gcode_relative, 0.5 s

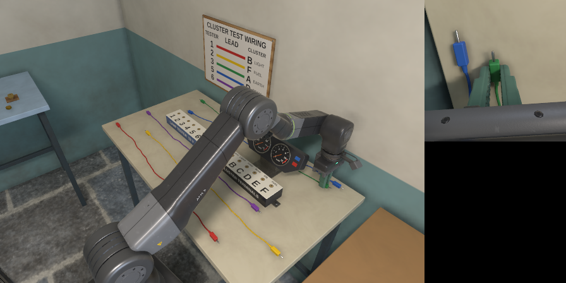R 732 -192 18, -1 -5 -100, -98 17 0, 12. Base. Camera -34 -382 761, 57 54 -62, 68 -74 -2

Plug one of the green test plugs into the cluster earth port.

G91 G1 X-6.5 Y4.8 Z68.7 A-0.4 B-0.5 C-0.5 S9.4
